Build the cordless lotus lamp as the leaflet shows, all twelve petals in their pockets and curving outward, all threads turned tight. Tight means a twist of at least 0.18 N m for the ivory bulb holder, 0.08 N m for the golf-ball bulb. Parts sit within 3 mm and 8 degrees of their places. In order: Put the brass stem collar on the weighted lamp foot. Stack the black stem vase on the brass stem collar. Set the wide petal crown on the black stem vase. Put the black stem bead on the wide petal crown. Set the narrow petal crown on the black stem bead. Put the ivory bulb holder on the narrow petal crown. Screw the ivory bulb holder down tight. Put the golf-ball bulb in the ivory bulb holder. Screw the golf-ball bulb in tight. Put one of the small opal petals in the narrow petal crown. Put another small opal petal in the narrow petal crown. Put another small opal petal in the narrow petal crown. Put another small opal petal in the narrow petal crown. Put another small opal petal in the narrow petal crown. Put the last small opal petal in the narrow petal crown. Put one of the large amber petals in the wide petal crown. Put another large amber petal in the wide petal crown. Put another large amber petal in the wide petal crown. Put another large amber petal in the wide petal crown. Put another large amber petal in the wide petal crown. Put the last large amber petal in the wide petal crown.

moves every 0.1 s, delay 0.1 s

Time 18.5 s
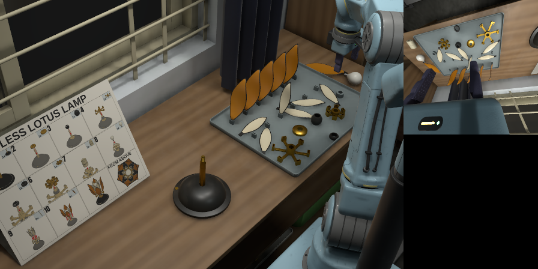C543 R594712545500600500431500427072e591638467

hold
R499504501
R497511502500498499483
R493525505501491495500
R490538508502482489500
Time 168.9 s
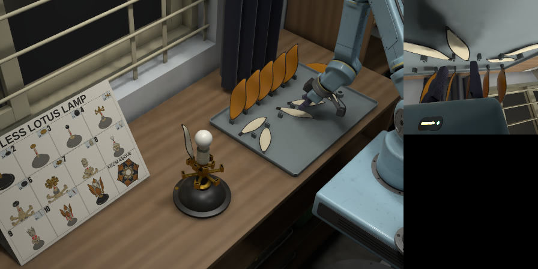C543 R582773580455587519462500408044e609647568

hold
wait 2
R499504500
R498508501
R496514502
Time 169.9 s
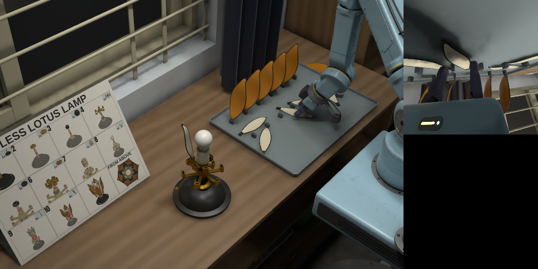C543 R580781581455587519462500408044e605654571

R498505500
R500502500
hold
hold
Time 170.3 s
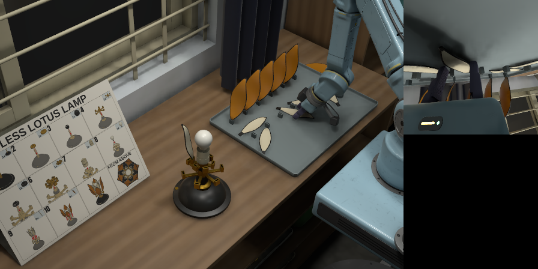C543 R579783581455587519462500408044e604657572

R500500500500501500495
R500500501
hold
hold
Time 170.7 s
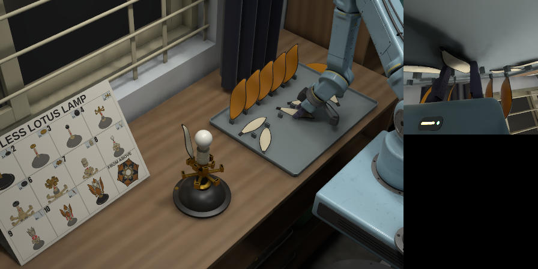C543 R579783582455587519461500408039e604657572

R500500500500500500461
hold
R500500501
hold
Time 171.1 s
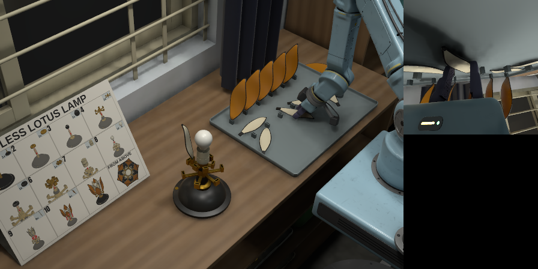C543 R579783582455587519461500408033e604657572

hold
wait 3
R500493500
R499486499501499499500
R496478495506495492500
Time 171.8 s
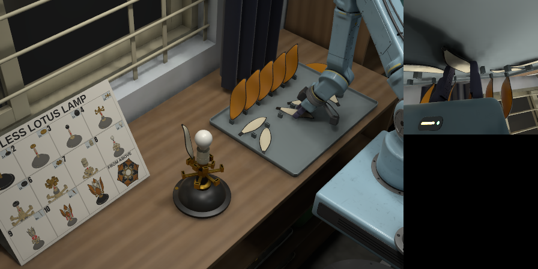C543 R579782582455587519461500408032e605656572

R491475491510490485500
R489479489511489483500
R490486490511489483500
R490489491510489482500
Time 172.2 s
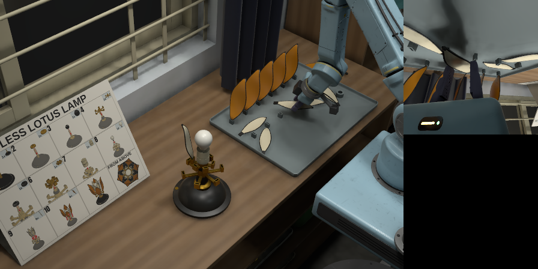C543 R576772579468591526474517405032e588645558

R489489491509489482500
R490490490508489481500
R490491489508489480500
R488491488507489480500
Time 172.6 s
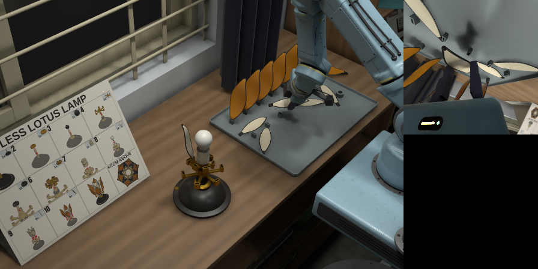C543 R572768575488593534497534406032e567642537

R488490488506489478500
R487489488505487476500
R485488486505486474500
R484487484504486471500
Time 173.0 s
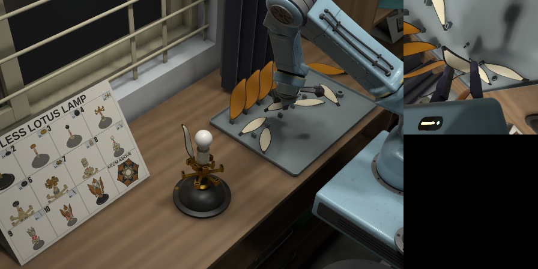C543 R566763569510590542525539411032e550645511

R482487482502486468500
R481488482500486467500
R481490482498487467500
R483496483497491472500
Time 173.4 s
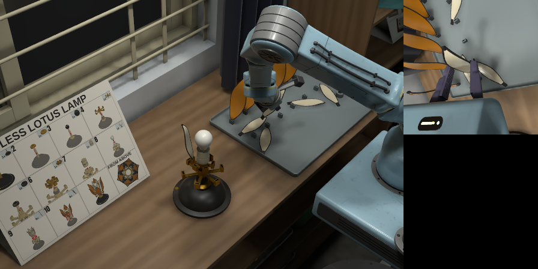C543 R559757561539577550558521422032e541652487

R486506487497494481500
R492513492498497490500
R497513497
R499509500
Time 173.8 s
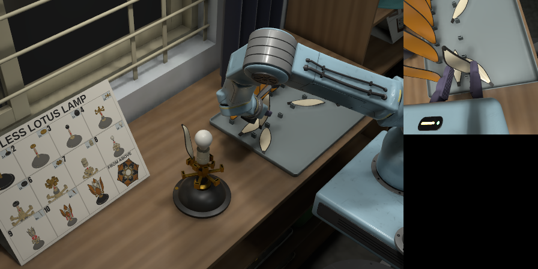C543 R553759556556564553569499428032e537660482

R500504501
hold
hold
R500500500
hold
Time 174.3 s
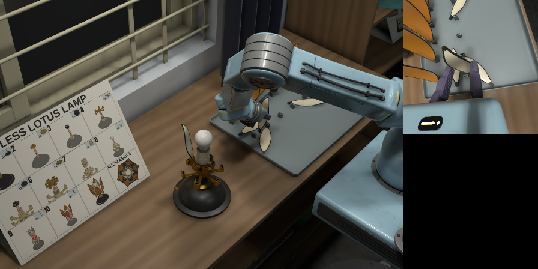C543 R553761555556564553569499428032e536662482

hold
R496500501
R492501501501500500500
R491501502e497507496
R492501502502500500500e497507496
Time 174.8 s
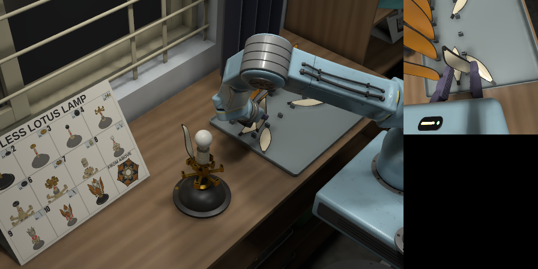C543 R550762556556564553569499428032e536663482

R495503501e498505499
R498504500e499503500
R500505500e499503500
R500506500e498505500
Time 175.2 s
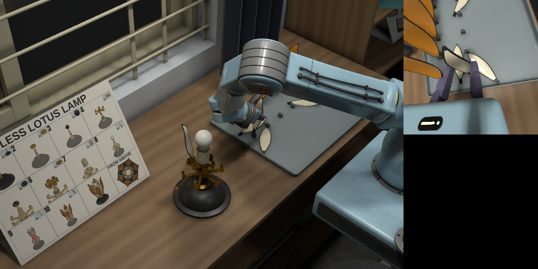C543 R549763556556563554569500428032e535665481

R500504500e499503500
Re500500500
hold
hold
R500504500
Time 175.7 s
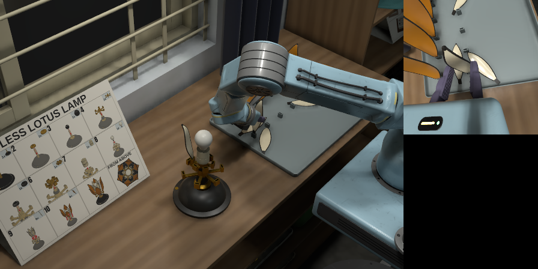C543 R549764556556563554569500428032e534667482

R500507500500500500510
R501505499
hold
R502500498
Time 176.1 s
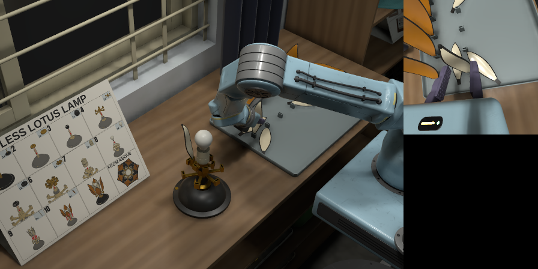C543 R549766556556563554569500428043e534668482

R502500498499500501500
R501499499497500503500
R501498501494500506500
R502496502488500511500
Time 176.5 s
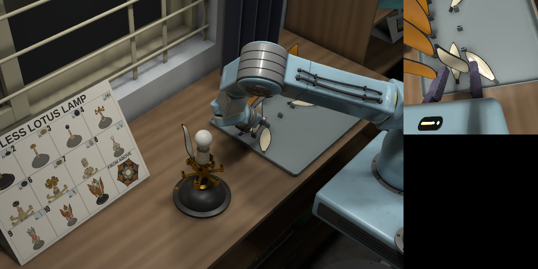C543 R549766555555565553569500428043e534666482

R502495502483500516500
R502494503480499520500
R502493502479499521500e540455558
R502493502481500519500e541464555
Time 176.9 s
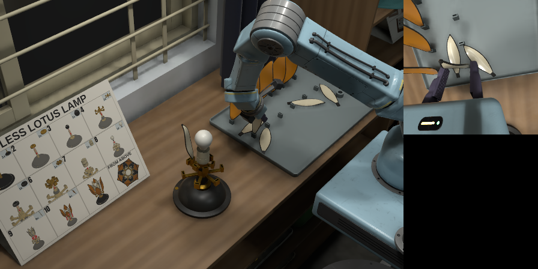C543 R550764556538586535570499429043e544649501

R501494502483500517496e543472554
R501495502484500517500e545479554
R501497502485499516500e544486551
R500498501485499515500
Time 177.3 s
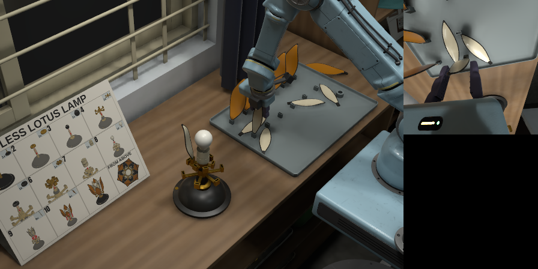C543 R551762557513599511571499429039e562637524

R499498501485500515500e547498549
R500498501486500515500
R499499500487499514500e544507542
R499499502489500512500
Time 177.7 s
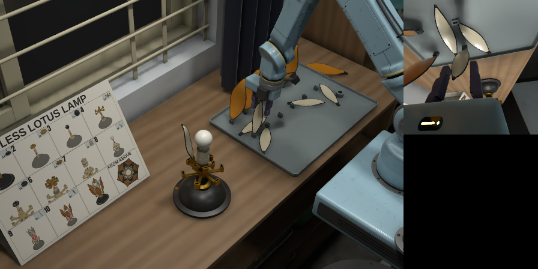C543 R551761557491599490572500431039e581635545

R498500501492500508494
R499501500496500504500
R499501501498500501464
R499500501
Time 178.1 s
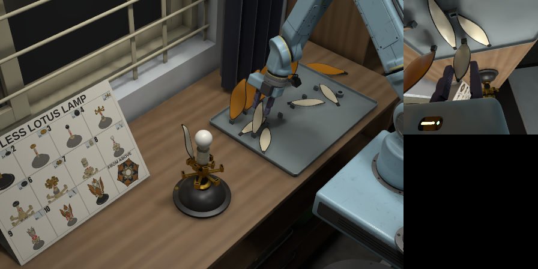C543 R551761558479595479572500431033e592638555

R499500501
hold
hold
R500496500
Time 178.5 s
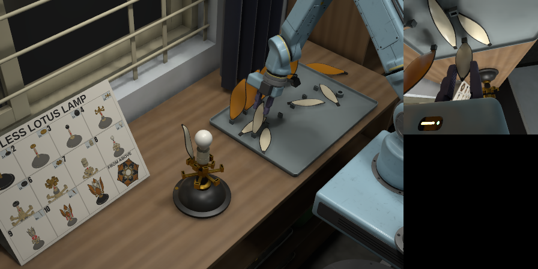C543 R550761558479595478572500431026e592638555

R500491500
R500484500
R499478499
R494471490
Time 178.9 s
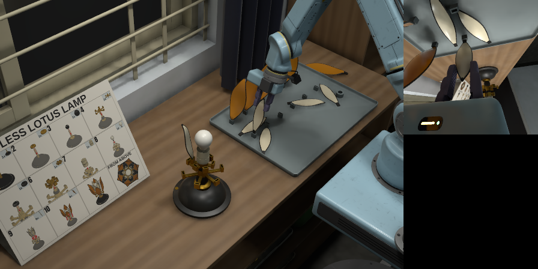C543 R550757558479595478572500431026e594635553

R487465478500500499500
R479464466501501499500
R474466457501501499500e486473453
R472469453500501498500e485477452
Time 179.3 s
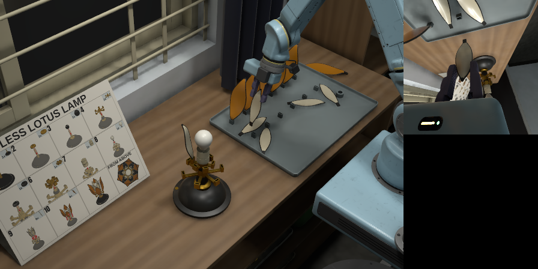C543 R545742550479595479572500430026e593624540

R471470451500501498500
R471473451501501498500
R471475451
R469478452500500499500
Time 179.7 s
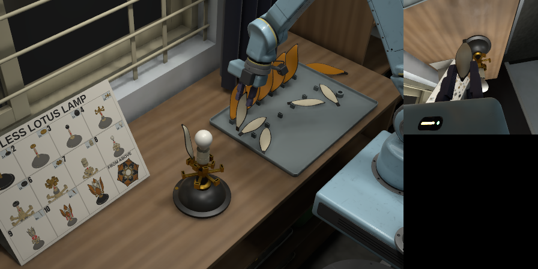C543 R532729528482596480571499429026e588615520

R469481453500501498500
R472492460
R475500468
R482506480
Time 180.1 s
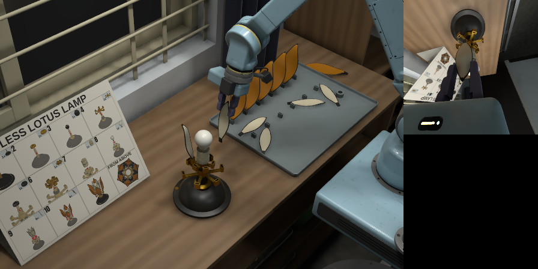C543 R519722508484597481570498428026e583613506

R490507490
R495504496
hold
hold
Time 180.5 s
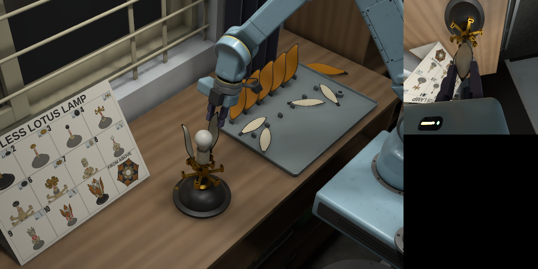C543 R514724502483597481570498428026e578616504

hold
hold
R501500500501500500500
hold
R500501500
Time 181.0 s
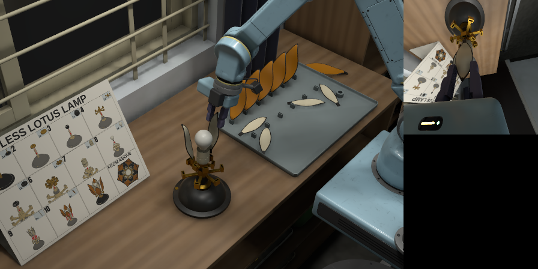C543 R514724502483597481570498428026e578616504

R500503502
R500504502499500500500
R501504501
R500504501
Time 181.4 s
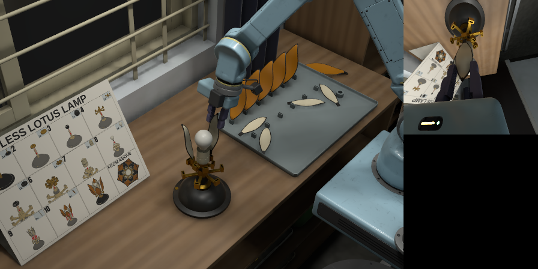C543 R514725502483597481570498428026e577616505

R500504500
R500504500
R500505500
R500505500
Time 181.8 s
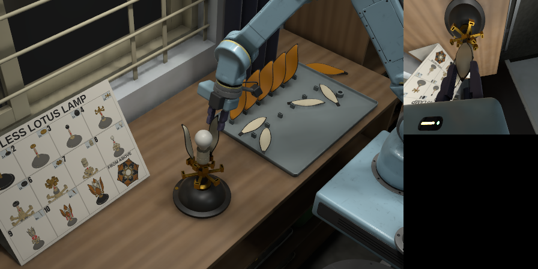C543 R514727502483597481570498428026e576617505

R500505500
R500505500
R500505500
hold
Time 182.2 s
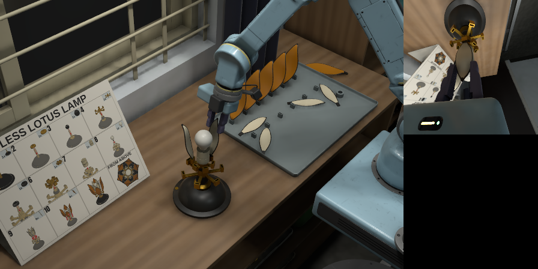C543 R514730502483597481570498428026e575618506

hold
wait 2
R501500500500500500510
R501500499500500500505
hold
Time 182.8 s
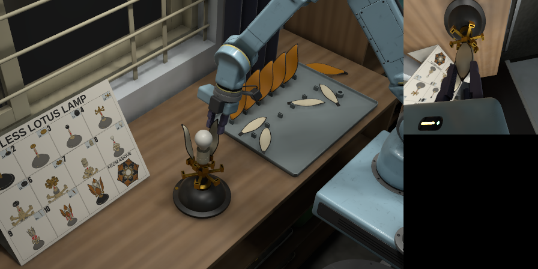C543 R514730502483597481570498428027e575618506

hold
hold
hold
hold
R501493502
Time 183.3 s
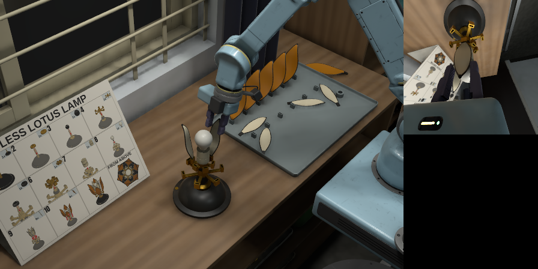C543 R514730502483597481570498428031e575618506

R503485503
R506478506
R508478509500499500512
R514489516500497500500
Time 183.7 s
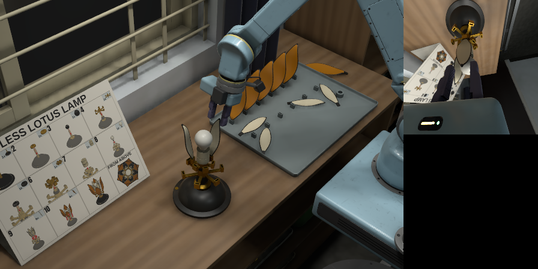C543 R516723504483597481570498428031e579615505

R520505523500495500500
R526519531499491500500e504505524
R530528536499487500500
R532533538499485501500
